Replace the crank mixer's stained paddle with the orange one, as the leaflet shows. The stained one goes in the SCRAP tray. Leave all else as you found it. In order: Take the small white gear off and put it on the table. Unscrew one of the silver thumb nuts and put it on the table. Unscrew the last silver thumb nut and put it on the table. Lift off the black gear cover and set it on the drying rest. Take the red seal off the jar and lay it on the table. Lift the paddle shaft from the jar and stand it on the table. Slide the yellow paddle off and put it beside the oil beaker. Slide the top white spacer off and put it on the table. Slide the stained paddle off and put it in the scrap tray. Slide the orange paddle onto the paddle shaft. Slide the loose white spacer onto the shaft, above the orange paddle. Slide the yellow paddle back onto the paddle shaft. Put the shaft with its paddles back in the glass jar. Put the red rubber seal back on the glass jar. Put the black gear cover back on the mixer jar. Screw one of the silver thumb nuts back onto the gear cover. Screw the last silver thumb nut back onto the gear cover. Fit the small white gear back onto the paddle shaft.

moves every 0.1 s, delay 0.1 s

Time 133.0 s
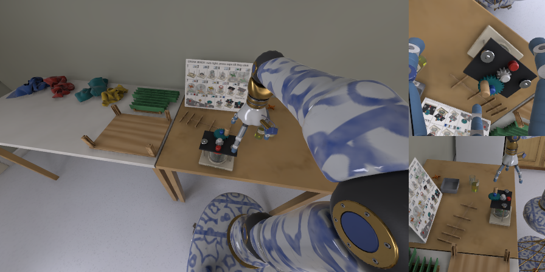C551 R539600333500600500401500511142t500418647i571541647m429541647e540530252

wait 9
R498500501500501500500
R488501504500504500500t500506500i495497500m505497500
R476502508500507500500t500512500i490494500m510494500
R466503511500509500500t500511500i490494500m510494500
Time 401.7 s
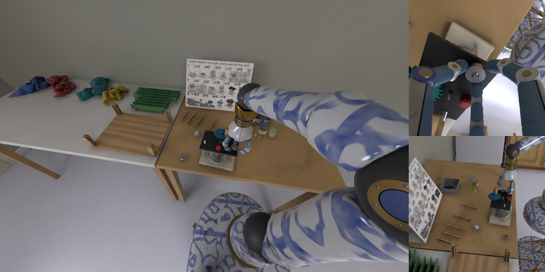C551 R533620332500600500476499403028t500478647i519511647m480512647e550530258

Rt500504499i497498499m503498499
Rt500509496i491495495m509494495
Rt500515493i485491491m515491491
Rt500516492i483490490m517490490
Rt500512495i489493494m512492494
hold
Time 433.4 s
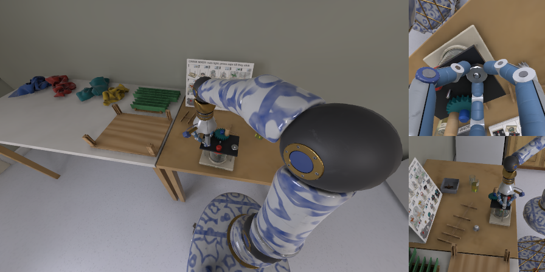C551 R501619341500600500495500600022t500482646i517510646m483511646e535531271

R502499499499552500500
R502499499499552500500
R502500499500553499500
R502500499500553499500
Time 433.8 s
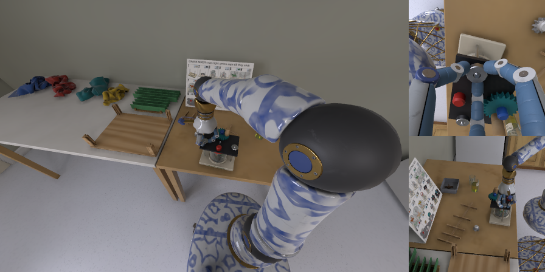C551 R501619341500600500567500574022t500481646i517509646m484511646e535531271

R502499499500552500500
R502499498500552500500
R501500498500553500500i479492489m516486489
R501500498499553500500
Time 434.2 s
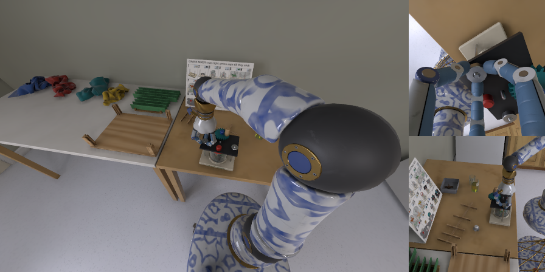C551 R501619341500600500600500506022t500481647i517509646m484511646e535531271

R501499498499552500500
R501500498500552500500
R500500498500549500500t500512494i484494492m513489492
R500499498499530500500t500504498i495498498m505496498
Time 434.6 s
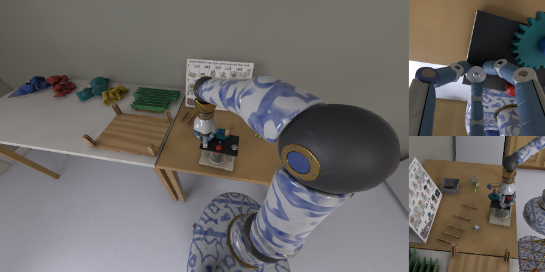C551 R501619341500600500575501434022t500481647i516509646m483510646e534531271

R500500499499510500500t500499500i501500500m500501500
Ri502501500m499501500
R500500499500495500500t500499500m499501500
R500500499500476500500t500498500i502502500m498501500
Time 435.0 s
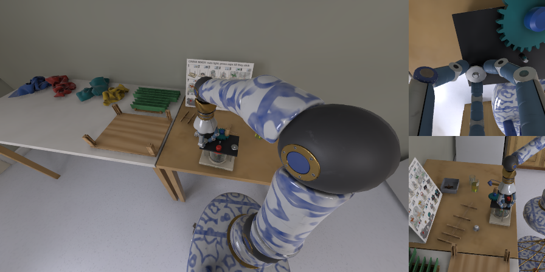C551 R501619341500600500563500422026t500478647i519509646m482511646e534531271

R500500499500456500500t500495500i504503500m496503500
R500500500500447500500t500495499m496502500
R500499500501445500500i503502500
R500499500501445500500t500499499
